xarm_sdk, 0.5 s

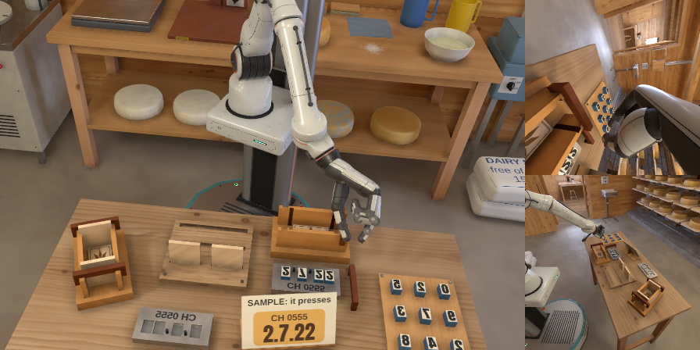R 516 532 141, 62 28 -73, -38 92 2, 5, tips 22 47 176, 23 85 177, 9 62 105, -14 57 93, -30 55 84. Base. Camera 1403 645 1074, -69 -29 -66, -44 90 6
arm.set_servo_cartesian([516.2, 531.8, 140.9, 178.3, 42.9, -158.7])
arm.set_gripper_position(30)
arm.move_thumb(21.8, 47.5, 175.7)
arm.move_index(22.6, 85.1, 177.2)
arm.move_middle(8.9, 61.9, 104.7)
arm.move_ring(-14.0, 57.3, 93.2)
arm.move_little(-30.2, 55.4, 84.0)
base.move(0.0, 0.0, 0.0)

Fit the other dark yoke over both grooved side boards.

arm.set_servo_cartesian([576.6, 569.8, 89.5, 179.7, 37.2, -156.8])
arm.set_gripper_position(0)
arm.move_thumb(21.8, 44.8, 176.4)
arm.move_index(21.9, 87.9, 177.8)
arm.move_middle(9.0, 61.0, 103.5)
arm.move_ring(-13.9, 57.2, 91.2)
arm.move_little(-29.9, 55.5, 82.2)
base.move(0.1, -0.2, 0.0)
